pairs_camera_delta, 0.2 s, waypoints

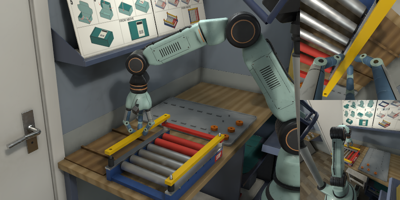R -39 108 1260, 0 93 36, -82 -21 54, 26, tips 0 -24 146, 16 10 146, -17 10 145. Base. Camera 1527, -1 -93 -37

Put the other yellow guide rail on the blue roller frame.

position x=+1 y=+5 z=+2 grip=-15 thumb thumb_x=+0 thumb_y=+7 thumb_z=-3 index index_x=-1 index_y=-5 index_z=-1 middle middle_x=+0 middle_y=-4 middle_z=-1 | base forward=+0 left=+0 turn_left=+0.0
